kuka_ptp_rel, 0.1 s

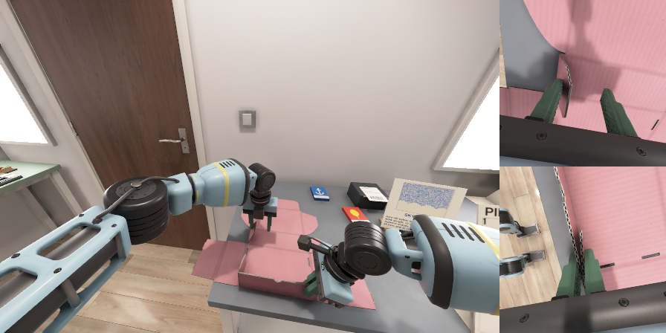R joints 122 37 -109 112 90 -53 -18, 462 -81 53, 4 35 -94, 100 1 5, 7. L joints 116 8 -100 53 96 -79 46, 635 69 56, 0 -3 -100, 1 -100 3, 51. Torso joints 397. Base. Camera 207 18 529, 86 18 -47, 20 -98 0

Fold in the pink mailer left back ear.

R: GRIP(0.0)
L: PTP_REL {A1 -0.82, A2 -1.85, A3 -0.02, A4 -2.46, A5 -0.30, A6 -0.03, A7 -0.50}
L: GRIP(50.4)
